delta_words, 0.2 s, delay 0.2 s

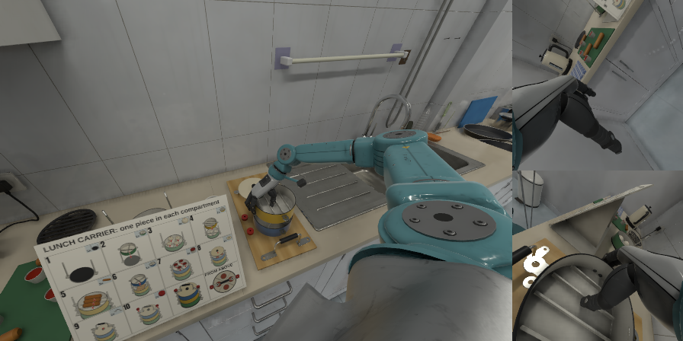R 23 523 450, 3 100 1, -94 3 -34, 56, tips 16 10 125, 24 81 126, 7 81 125. L -545 533 -360, -18 98 -7, 31 -1 -95, 72, tips 15 12 123, 15 -105 124, 6 -43 74. Base. Head -43 38. Camera 631, 0 61 79, 100 0 0

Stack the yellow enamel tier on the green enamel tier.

R up 24 away 1 cw 1 close 15t502534493i498483498m500482496 L right 0t500500500i500500500m500500499 B500500500
